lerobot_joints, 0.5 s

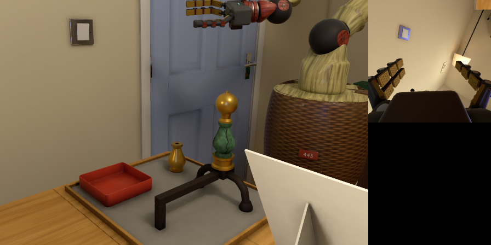R joints 39 -54 67 122 27 -43 142, 364 -374 452, 55 -83 -9, 77 54 -33, 132. Torso joints 266. Camera 1298 69 428, -86 -42 -29, -44 90 3
{"j1.pos": 38.7, "j2.pos": -54.1, "j3.pos": 66.5, "j4.pos": 122.1, "j5.pos": 26.9, "j6.pos": -42.5, "j7.pos": 142.0, "grip.pos": 100, "t1.pos": 265.6}

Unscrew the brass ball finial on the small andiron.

{"j1.pos": 34.8, "j2.pos": -47.4, "j3.pos": 64.2, "j4.pos": 114.1, "j5.pos": 5.8, "j6.pos": -24.8, "j7.pos": 143.1, "grip.pos": 100, "t1.pos": 265.6}
